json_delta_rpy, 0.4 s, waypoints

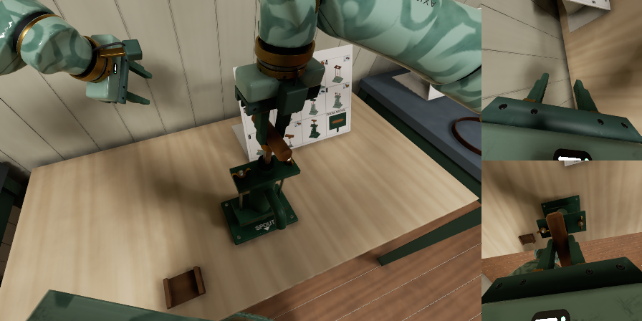R 417 2 322, 0 0 -100, 53 -85 -1, 25. L 542 299 300, 63 -14 -76, -77 -2 -63, 50. Base. Head 9 52. Camera 149 12 584, 61 10 -79, 16 -99 0

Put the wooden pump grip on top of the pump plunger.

{"right": {"position": {"x": -0.5, "y": 0.9, "z": -1.5}, "rotation": {"roll": -0.1, "pitch": 0.2, "yaw": -34.4}, "grip": 0.36}, "left": {"position": {"x": -0.1, "y": 0.2, "z": -0.3}}, "base": {"forward": 0.0, "left": 0.2, "turn_left": 0.0}}
